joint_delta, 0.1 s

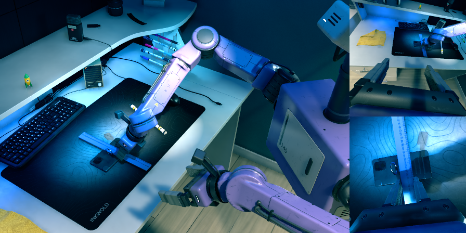R joints 115 47 41 99 57 70 80, 573 -338 31, 30 -28 -91, -69 -72 0, 33. L joints 145 54 50 128 97 28 10, 481 56 290, 49 -66 -57, -80 -60 1, 94. Torso joints 651. Camera 661 641 997, -21 -75 -63, -97 23 4

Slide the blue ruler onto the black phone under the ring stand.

R498499500499500499501511 L499500500499501500499500
